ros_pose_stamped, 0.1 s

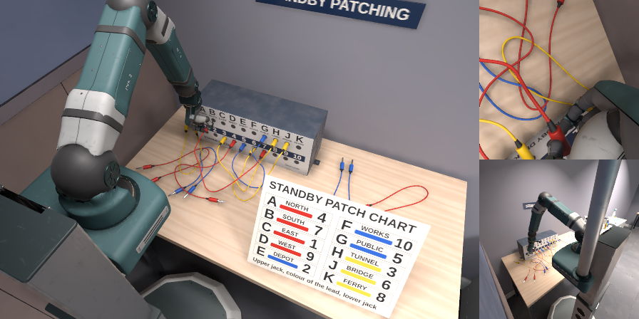R 572 69 132, 32 -55 -77, -2 81 -59, 3, tips 18 34 106, 18 58 108, 7 46 62. Base. Camera -149 -433 963, 58 30 -76, 42 -91 -5
pose: {position: {x: 0.5724, y: 0.0689, z: 0.1324}, orientation: {x: -0.061, y: 0.939, z: -0.302, w: 0.149}}
gripper: {position: 0.0026}
thumb: {thumb_x: 0.0177, thumb_y: 0.0345, thumb_z: 0.1060}
index: {index_x: 0.0182, index_y: 0.0585, index_z: 0.1080}
middle: {middle_x: 0.0066, middle_y: 0.0458, middle_z: 0.0617}
base: {forward: 0.0000, left: 0.0000, turn_left: 0.000}

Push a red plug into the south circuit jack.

pose: {position: {x: 0.5788, y: 0.0687, z: 0.1323}, orientation: {x: -0.061, y: 0.939, z: -0.304, w: 0.149}}
gripper: {position: 0.0000}
thumb: {thumb_x: 0.0188, thumb_y: 0.0441, thumb_z: 0.1015}
index: {index_x: 0.0203, index_y: 0.0484, index_z: 0.1028}
middle: {middle_x: 0.0066, middle_y: 0.0458, middle_z: 0.0616}
